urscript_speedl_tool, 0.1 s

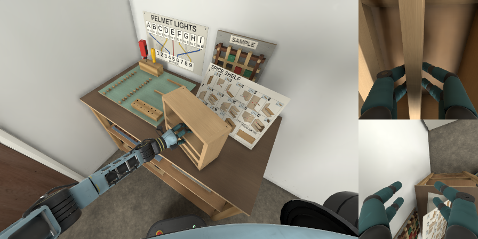R 613 300 285, 31 91 26, -61 40 -68, 62, tips 19 -39 131, 19 39 131, -19 39 131, -19 -39 131. L 43 569 379, 83 9 54, 8 -100 5, 10, tips 19 12 129, 19 -15 131, -19 -15 131, -19 12 130. Base. Head -10 52. Camera 701, 0 79 61, 100 0 0

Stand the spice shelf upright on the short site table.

speedl(in_tool([-0.002, -0.002, 0.002, 0.00, 0.00, 0.00]), a=5) # right
rq_move(113) # right
set_thumb([0.000, 0.000, 0.000]) # right
set_index([0.000, 0.000, 0.000]) # right
set_middle([0.000, 0.000, 0.000]) # right
set_ring([0.000, 0.000, 0.000]) # right
speedl(in_tool([0.000, 0.000, 0.000, 0.00, 0.00, 0.00]), a=5) # left
rq_move(255) # left
set_thumb([0.000, 0.000, 0.000]) # left
set_index([0.000, 0.000, 0.000]) # left
set_middle([0.000, 0.000, 0.000]) # left
set_ring([0.000, 0.000, 0.000]) # left
set_base([0.000, 0.000, 0.00])
set_head([0.00, 0.00])
